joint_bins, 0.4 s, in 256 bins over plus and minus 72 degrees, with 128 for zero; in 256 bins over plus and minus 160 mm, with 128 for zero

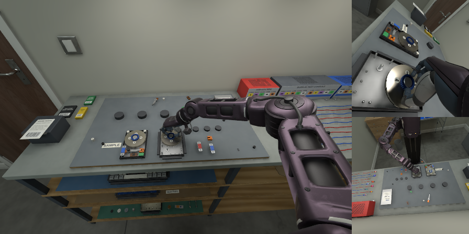R joints 91 26 -114 80 111 -32 -25, 553 -5 871, 0 -1 -100, 38 93 -1, 17, tips 12 18 91, 14 59 91, 6 37 60, -8 34 53, -18 33 48. Torso joints 645. Base. Camera 135 -8 1372, 73 -3 -68, -5 -100 0

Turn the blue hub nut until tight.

147 119 98 144 70 148 236 7 129 129 128 128 127 128 128 128 127 128 128 128 128 128 128 127 128 128 128
